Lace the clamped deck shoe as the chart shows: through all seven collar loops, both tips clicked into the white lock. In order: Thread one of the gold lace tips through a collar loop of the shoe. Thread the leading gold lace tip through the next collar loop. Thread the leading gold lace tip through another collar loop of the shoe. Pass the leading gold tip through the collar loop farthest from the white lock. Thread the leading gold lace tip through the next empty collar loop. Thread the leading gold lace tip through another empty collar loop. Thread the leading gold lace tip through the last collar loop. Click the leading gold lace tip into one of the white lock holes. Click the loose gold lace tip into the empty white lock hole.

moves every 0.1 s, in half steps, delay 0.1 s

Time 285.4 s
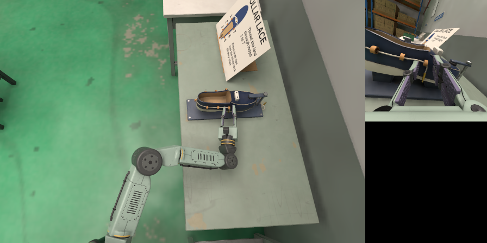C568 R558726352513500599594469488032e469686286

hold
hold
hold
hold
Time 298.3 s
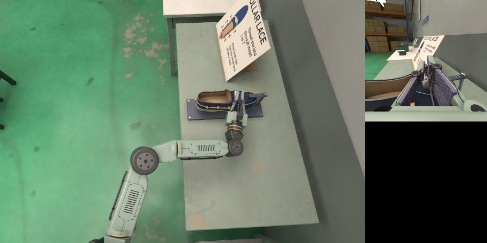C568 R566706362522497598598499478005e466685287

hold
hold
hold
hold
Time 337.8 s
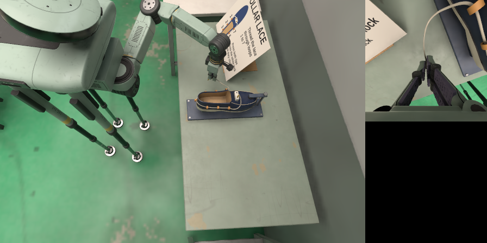C568 R541735404501600501460501409002e468677458

R507522498499494502500
R515518494
R522518490
R526522490
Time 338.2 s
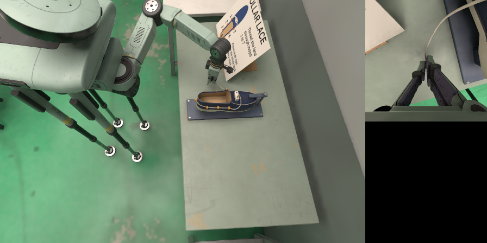C568 R543740403499600500464500407002e472679457

R529526488
R529526488
R526526490
R524522491
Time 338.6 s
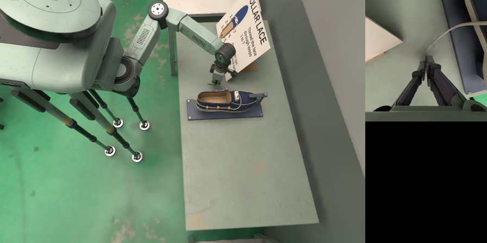C568 R549745401499600500464500407002e478682455

R520518492
R515514494
hold
R503502499
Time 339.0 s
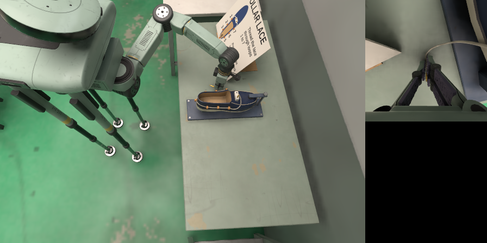C568 R553749399499600500464500407002e481684453

hold
hold
hold
hold
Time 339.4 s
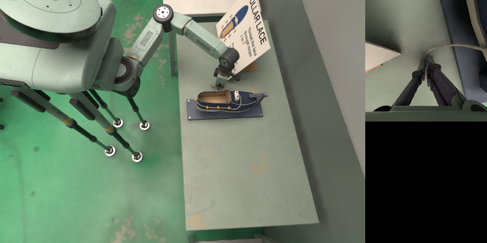C568 R553749399500600500464500407002e481684453

hold
hold
hold
hold
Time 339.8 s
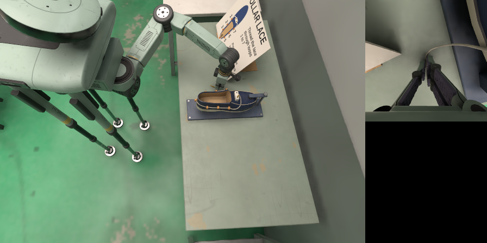C568 R553749399500600500464500407002e481684453

hold
hold
hold
hold
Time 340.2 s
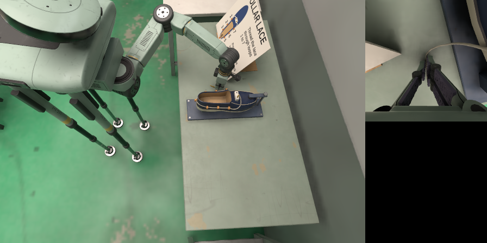C568 R553749399500600500464500407002e481684453

R500500500500500500513
hold
hold
hold
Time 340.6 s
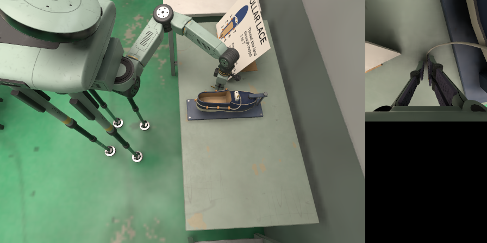C568 R553749399500600500464500407015e481684453

R498500499
R491498501
R484494503
R478496503
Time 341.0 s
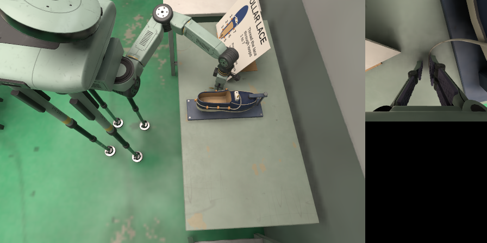C568 R551748399500600500464500407015e479683454

R477500505
R484504503
hold
hold
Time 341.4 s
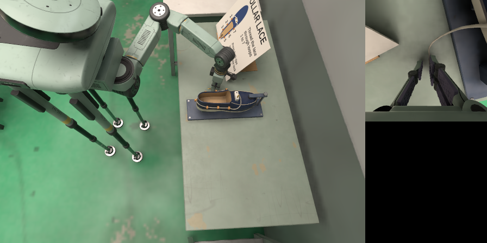C568 R548748400500600500464500407015e477683455

hold
R500490500
R498480499500498500500
R496484499500484500500
R495496496500470500500
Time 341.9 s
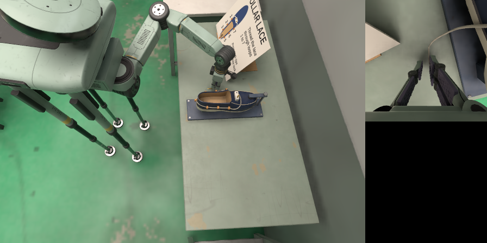C568 R547746400500600500471500404015e476681455

R493502496500462500500
R491502495500462500500
R491502495500462500500
R493504496500464500500
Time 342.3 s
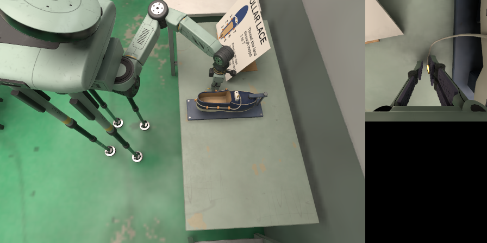C568 R546746399500600500496500400015e475679455

R497502497500478500500
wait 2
R500500500500500500500
hold
R500502500
R500508500500504500500
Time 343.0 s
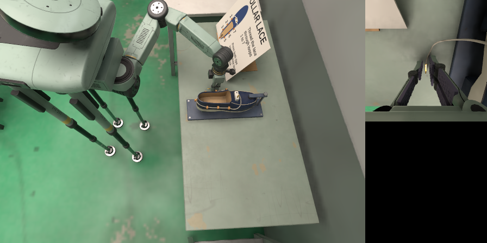C568 R545746398500600500506500400015e475678455

R500514500500506500500
R500514500
R500512500
R500510500
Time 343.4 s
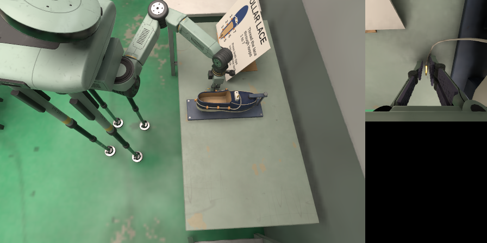C568 R545749398500600500503500400015e475680455

R500508500
R500506500
hold
hold
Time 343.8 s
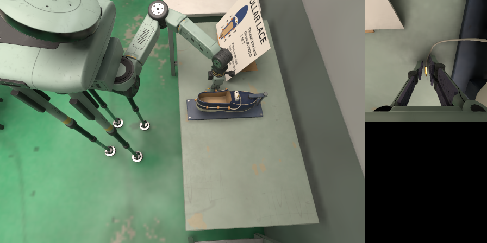C568 R545750398500600500503500400015e475680455

R502504501
R502502501
hold
R502506501500500500494
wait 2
R502506501502500501500
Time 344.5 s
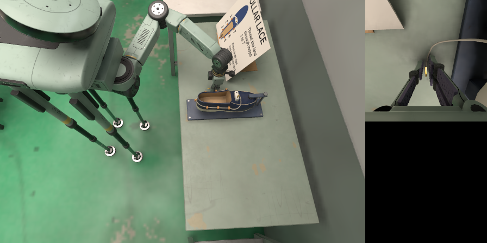C568 R546750398500600500503500400009e476680455

R502504501502500501495
hold
R501504503500500500494
hold
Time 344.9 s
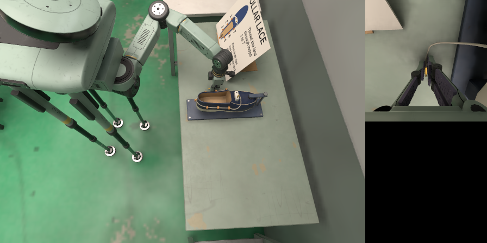C568 R546750398500600500503500400005e476680455

R499504502
hold
hold
hold
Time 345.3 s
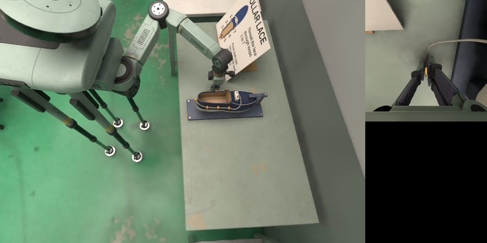C568 R546750398500600500503500400005e476680455

hold
hold
R499482502496514501500
R500458500491530501500
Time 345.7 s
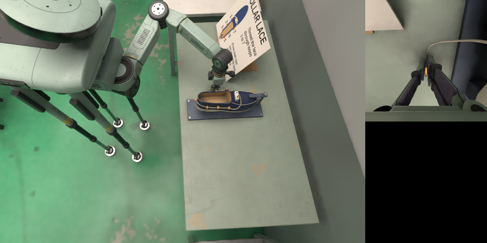C568 R546749398500600499499499400005e475680455

R500446500489536501500
R500446500490536499500
R503444499489536496500
R505442497487536494500
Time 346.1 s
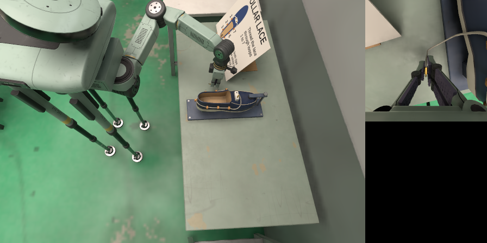C568 R546737398500600491472491404005e472680457

R509442497486534491500
R512444495485532489500
R514446496483530486500
R515448494482530484500e493528508
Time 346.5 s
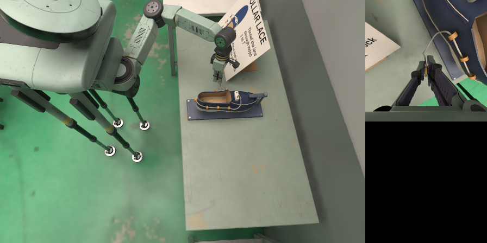C568 R548724397505598480449485416005e470682458

R515452492482528484500
R517454493483526482500
R518454489486526479500
R518456483488526477500
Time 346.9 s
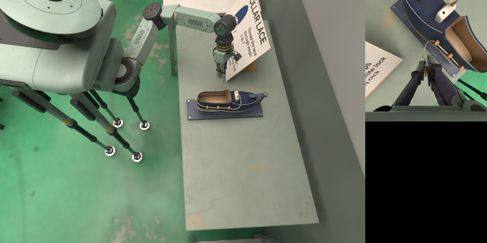C568 R552713395514593465428485432005e470687459

R518456476488526477500
R519458475489526475500
R519462475487526475500
R519468475485524476500
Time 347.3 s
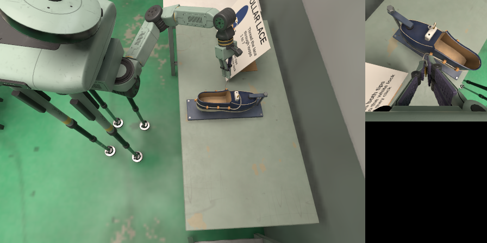C568 R556705390522587456416493446005e472691459

R519478475480522477500
R516484476477518480500
R511492487483510488500
hold
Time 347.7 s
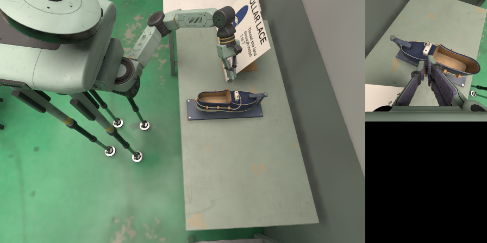C568 R559701386526577441409499458005e474699459

R500500500
hold
hold
hold
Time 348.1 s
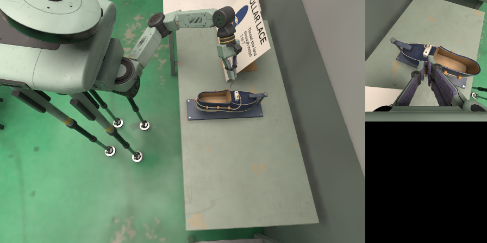C568 R559701386527576441409499458005e474700459

hold
hold
hold
hold
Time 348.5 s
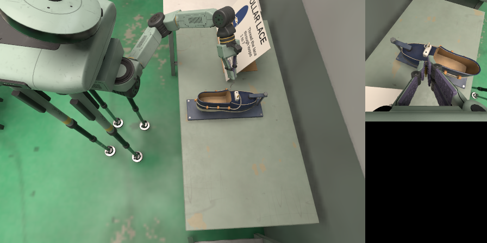C568 R559701386526576441409499458005e474700459

hold
Re493484502
R500500500501502498500e477456507
R500498500e468434507
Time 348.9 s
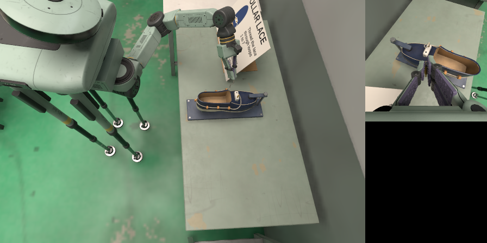C568 R559701386526576441409499458005e472695460

R498498499500500500500e467430504
Re466430500
Re468426494
Re470428490
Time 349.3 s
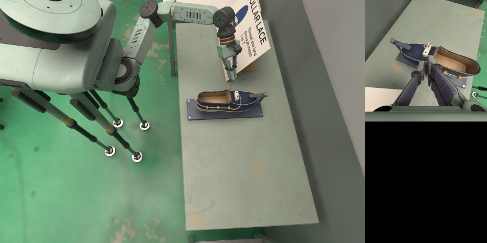C568 R559701386526576441409499458005e465680459

Re473430485
Re476438484
hold
hold
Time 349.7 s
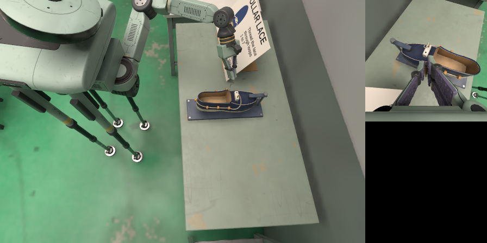C568 R559701386526576441409499458005e460668457

R502500501
hold
hold
R511498504485502495500
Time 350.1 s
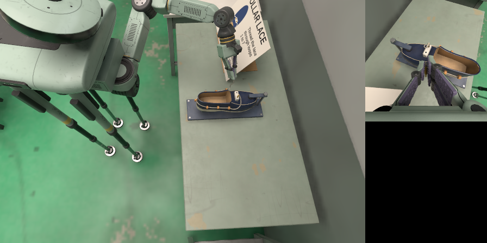C568 R559701386526576441409499458005e460668457

R525496506470504488500
R530498506464504486500e505578525
R525500495465506484500
R518500483466508483500
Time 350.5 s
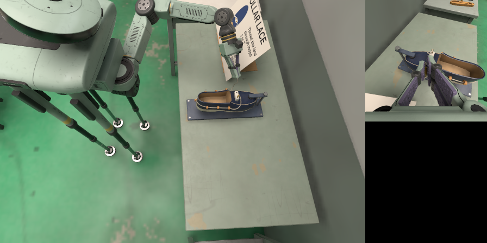C568 R564700386530558424408499462005e462683461

R515502473466510483500
R509506467466510483500
R502506463466510483500
R495508469465506484500
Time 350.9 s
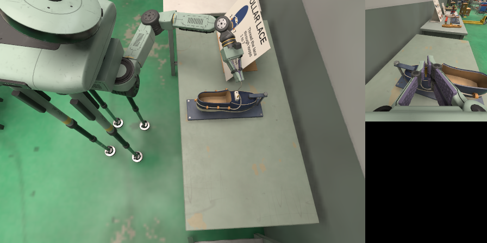C568 R566701379530529409405503469005e465704463

R493512477466502489500
R494516481465502493500
R495516482464502495500
R497512489474500496500
